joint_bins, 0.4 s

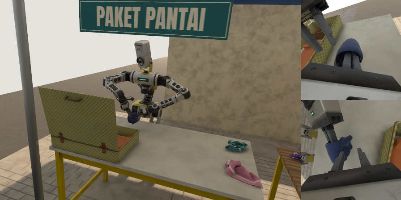R joints 87 12 -98 67 118 -71 -63, 472 39 158, -24 40 -89, 92 39 -8, 40. L joints 77 54 -115 116 -165 0 -162, 402 50 122, 31 -83 -46, -88 -7 -47, 4. Torso joints 453. Base. Camera 2054 746 808, -91 -31 -28, -34 94 6

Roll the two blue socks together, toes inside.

133 138 124 139 131 131 129 145 126 128 129 127 127 128 127 0 130 128 128 128
